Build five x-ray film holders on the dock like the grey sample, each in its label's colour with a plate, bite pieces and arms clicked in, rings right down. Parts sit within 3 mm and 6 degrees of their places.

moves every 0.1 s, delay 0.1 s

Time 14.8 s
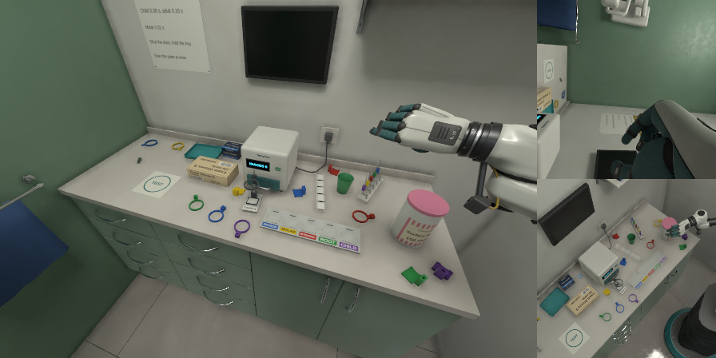C540 R565556357477536590408462491016t515526624i515569626m506544575r490540566l479539560e627550244

R514498511504512508500
R514498511504512508500
R515498511503512508500
R516498511503512508500
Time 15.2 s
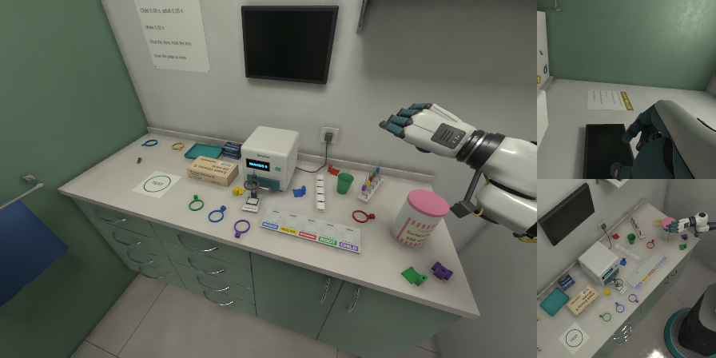C540 R572556361487530595412453503017t515525624i515569626m506544575r490540566l479539560e627560243

R516499511502513509500
R517499511502513509500
R517500511501512509500
R517502512500512510500
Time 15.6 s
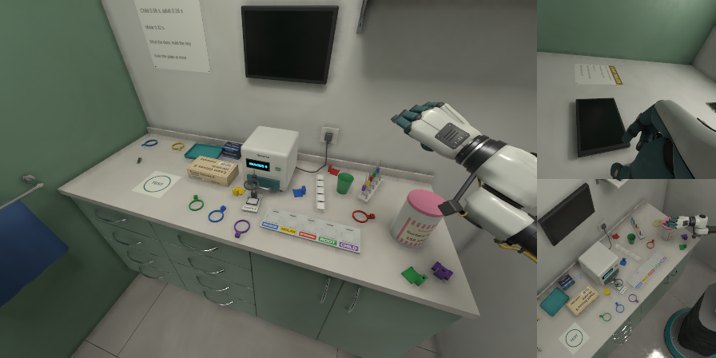C540 R581556366502527596422441518017t515525625i515569626m506544575r490540566l479539560e623578244

R517503512499512510500
R516504512499512511500
R516506513498512512500
R514510514496512513500
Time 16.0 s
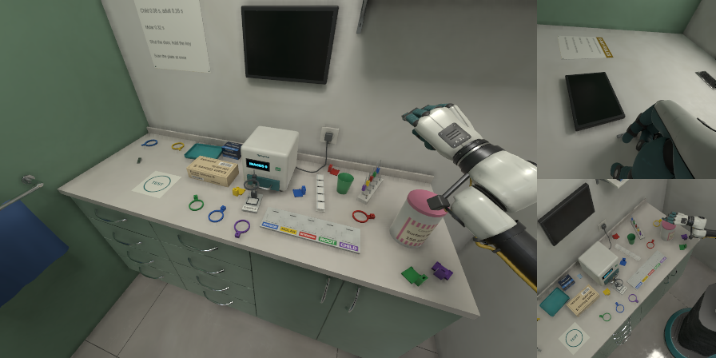C540 R588558370513529595434431530017t515525625i515569626m506544575r490540566l479539560e619589247

R512512514494511513500
R507513513494509512500
R502513512494506512500
R498512511494504510500
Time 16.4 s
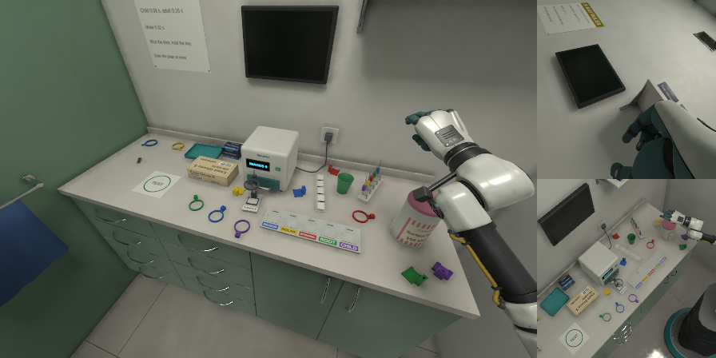C540 R593564375519540590453423544017t515525625i515569626m506544575r490540566l479539560e609603254

R495510509494503509500
R492509508494502508500
R491508507494501506500
R494504504497501503500
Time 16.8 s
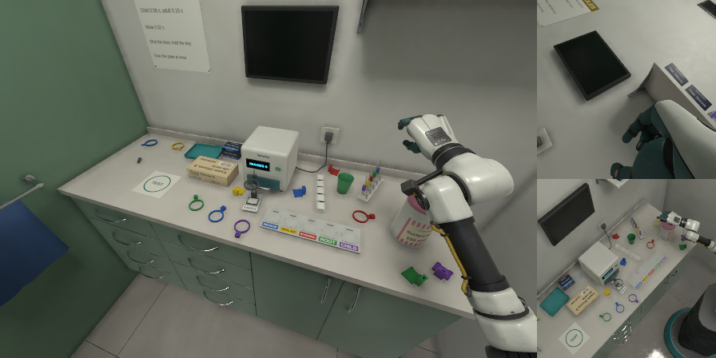C540 R591570379516551585465423553017t515525625i515569626m506544575r490540566l479539560e599611262

hold
R499499499500500501500
hold
hold
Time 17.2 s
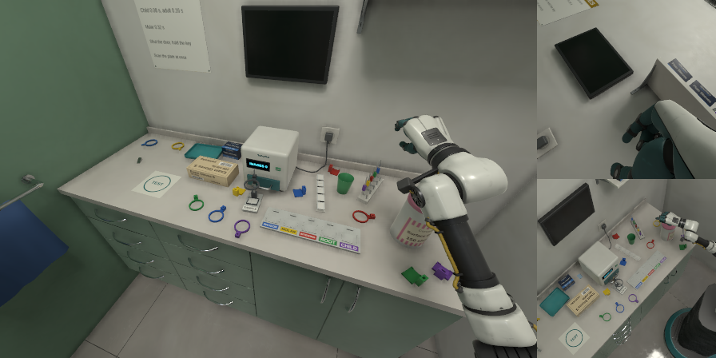C540 R591570380516552584467422554017t515525625i515569626m506544575r490540566l479539560e598612263

R501505495497503501500
R503513490494506504500
R507523484490511508500
R511531478488515511500
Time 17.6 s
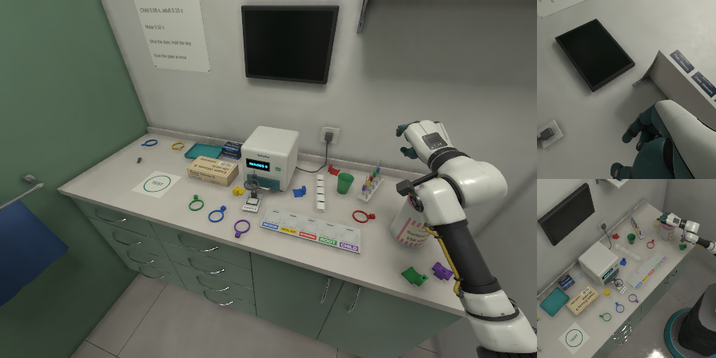C540 R592575377518557580473425560017t515525625i515569626m506544575r490540566l479539560e598612261

R514538473486518513500
R515542470485520514500
R515543469485521514500
R515543469486521514500
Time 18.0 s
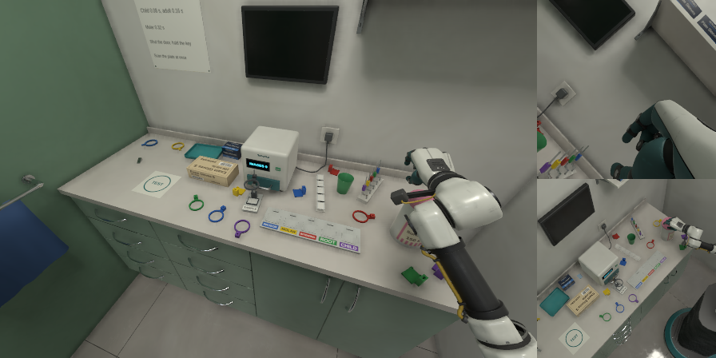C540 R600595364524578558510438578017t515525625i515569626m506544575r490540566l479539560e600614250

R514542469487521514500
R515543469486522514500
R515544468486522513500
R514544468487522513500
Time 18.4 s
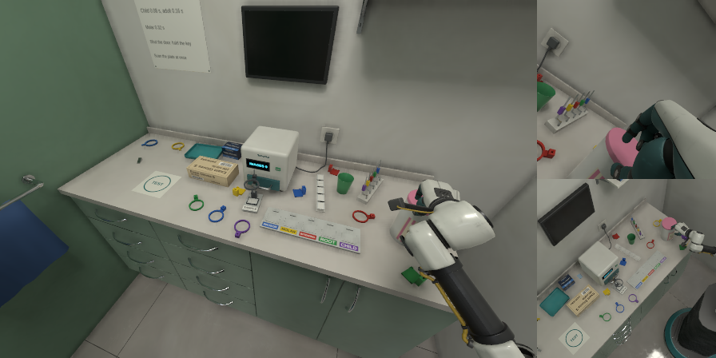C540 R606614350521591535545459579017t515525625i515569626m506544575r490540566l479539560e601615242

R514544468487522513500
R515545468487523513500
R515544468488523513500
R514544469488522512500
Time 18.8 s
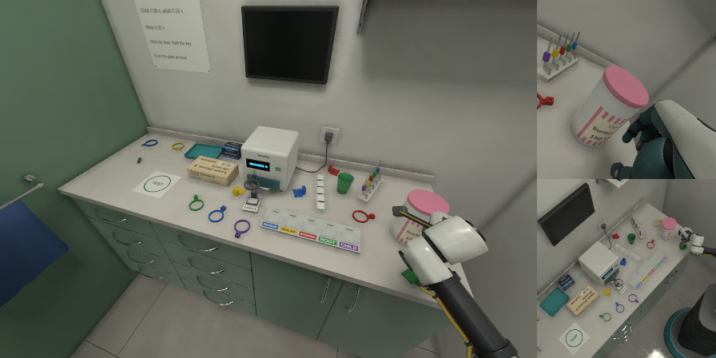C540 R613633335511598514574483565017t515525625i515569626m506544575r490540566l479539560e601615237

R511539474490519510500
R508534479492515508500
R505526486494509505500
R502518493496505502500
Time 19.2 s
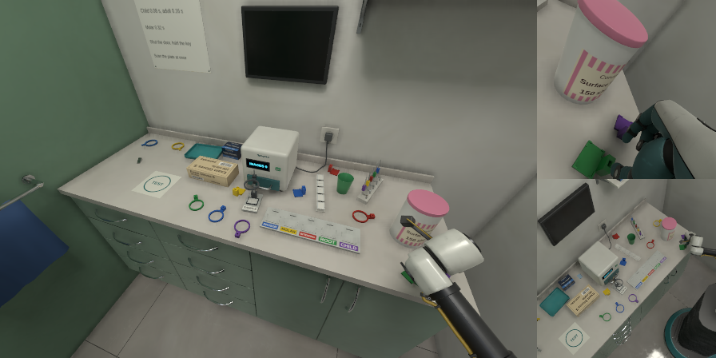C540 R616648326500600501588499548017t515525625i515569626m506544575r490540566l479539560e601616234

R500508498
R499502500
R499499500500500500500
hold
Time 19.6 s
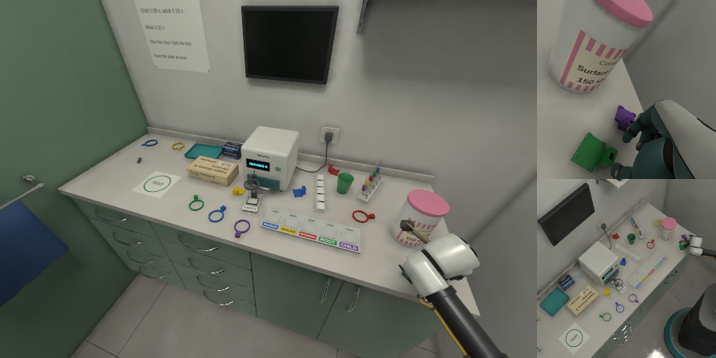C540 R617651325500600500589500546017t515525625i515569626m506544575r490540566l479539560e599617234

hold
R498506501
R498514501501500500500
R499517501
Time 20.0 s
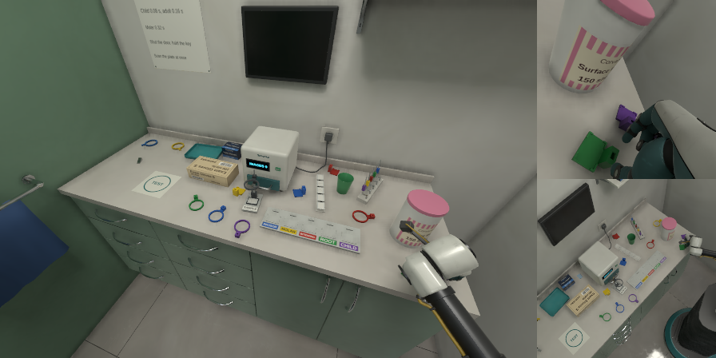C540 R616654325500600500589500546017t515525625i515569626m506544575r490540566l479539560e597619234

R499514500
R499511500
R499508500
R499504500
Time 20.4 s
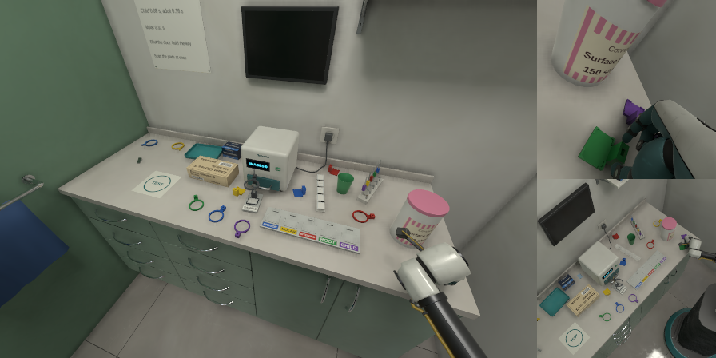C540 R617659325499600500589500546017t515525625i515569626m506544575r490540566l479539560e594622233

hold
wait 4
R499498501
hold
R499499501
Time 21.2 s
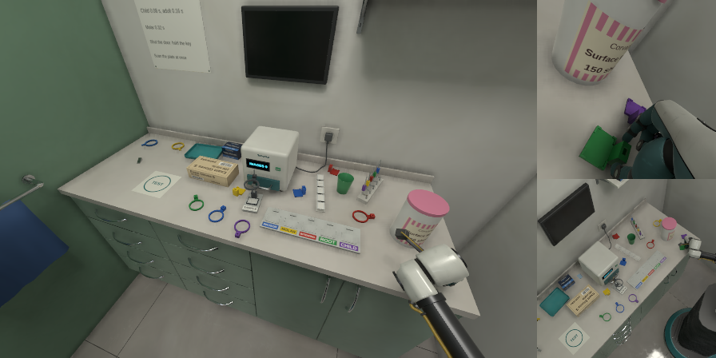C540 R617659325500600500589500546017t515525625i515569626m506544575r490540566l479539560e594622233

hold
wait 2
Rt500506500i500493500
hold
Rt500506500i500493500
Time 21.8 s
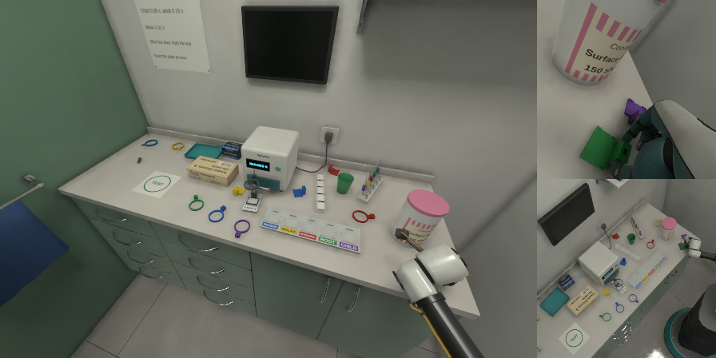C540 R617659325500600500589500546011t515528625i515565626m506544575r490540566l479539560e594622233

Rt500502499i500496499
Rt501506498i501492497m500500498r500500499l500500499
Rt501511497i502488496m500500497r500500497l500500497
R499496500t501513496i502488496m500500497l501500497
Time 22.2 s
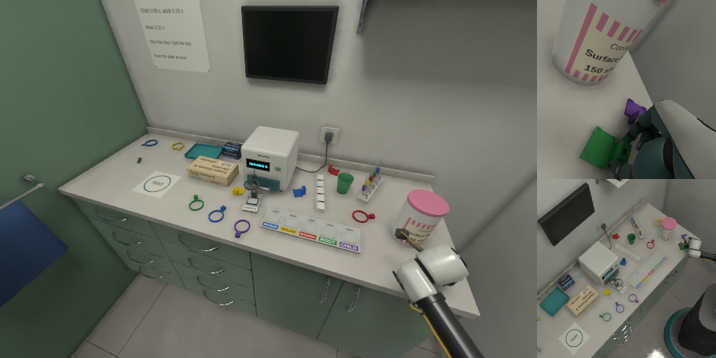C540 R617659325500600500589500546010t515528624i515563625m506544573r490540565l479539558e594622233

R499492500i502489497m500500497r500500497
R499487500m500500497r500500497l501501498
R499485501t501511497m500500497r500500497l501500498
R499487500t501511497m500500497r500500497l500500498
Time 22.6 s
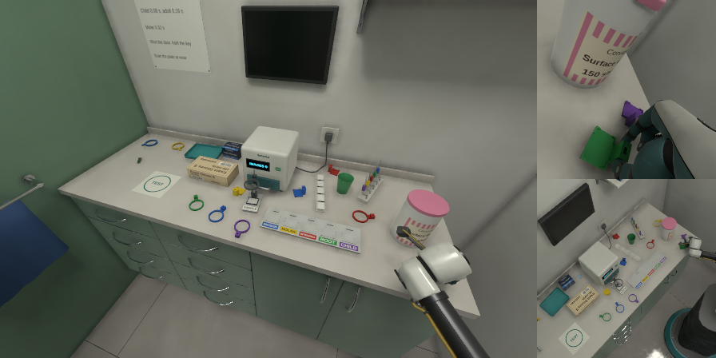C540 R617656325500600500589500546009t515529624i516563626m506544569r490540561l479540555e596620233

Rm500500497r500500497l500500498
R499497500
Rm500500497r500501498l500501498
hold
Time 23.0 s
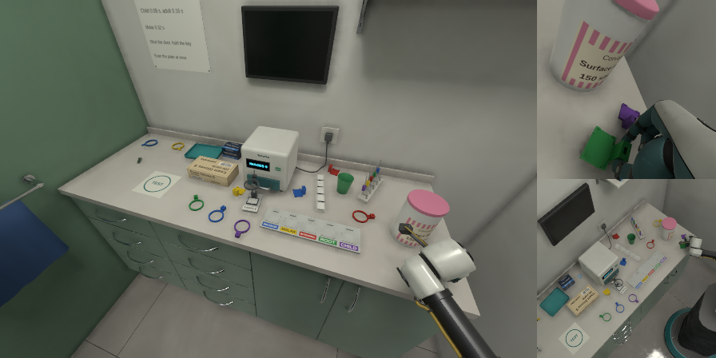C540 R617654325500600500589500546009t515529624i516563626m506544566r491540559l479540553e597619233

R498498501m500500497r499501498
R496494504499497500500
R492489508498492501500t502511497m500501498r499501499l500501499
R487488514497484503500
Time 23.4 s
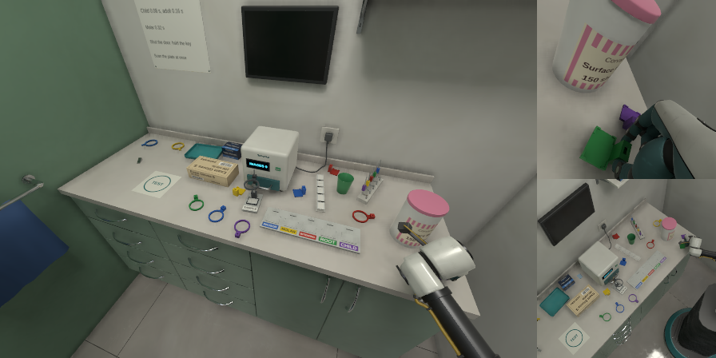C540 R616653326499600500587501549009t515529624i516563626m506544563r490541557l479541552e597619234

R483490519496478504500
R479492523496473504500r500502499
R475494526496470504500
R472494526497469504500
